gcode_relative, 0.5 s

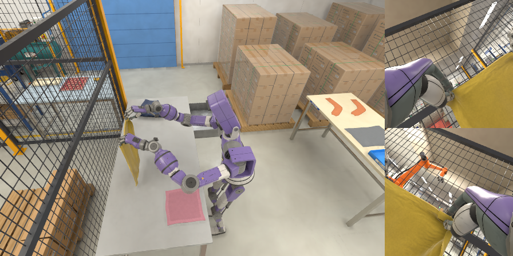R 695 -223 1358, 77 28 -57, 54 19 82, 0, tips 17 46 121, 21 60 126, 4 60 126, -12 53 122. L 695 7 1364, 77 -28 -57, -54 20 -82, 0, tips 16 -46 122, 22 -55 126, 5 -51 123, -13 -49 121. Base. Camera 369 895 2262, -8 -73 -68, -99 11 1

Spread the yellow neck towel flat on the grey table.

T1 G91 G1 X24.3 Y-45.7 Z-10.4
T2 G91 G1 X24.0 Y-46.3 Z-6.3
